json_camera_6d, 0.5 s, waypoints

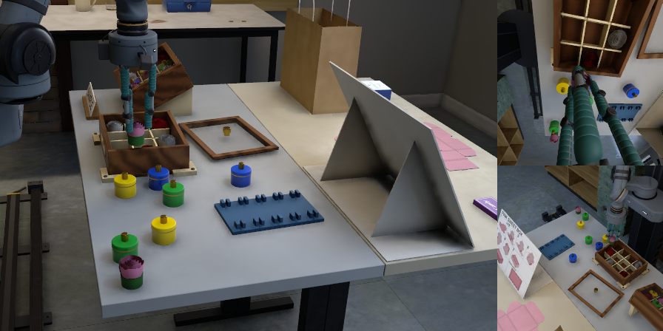R -249 -96 1363, -5 91 42, 37 -37 85, 38. Base. Camera 1435, 5 -90 -42
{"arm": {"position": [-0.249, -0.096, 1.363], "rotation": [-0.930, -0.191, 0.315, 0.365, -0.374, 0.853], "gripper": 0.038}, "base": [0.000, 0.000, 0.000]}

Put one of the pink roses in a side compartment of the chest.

{"arm": {"position": [-0.300, -0.128, 1.426], "rotation": [-0.974, -0.145, 0.174, 0.219, -0.400, 0.890], "gripper": 0.036}, "base": [0.000, 0.000, 0.000]}
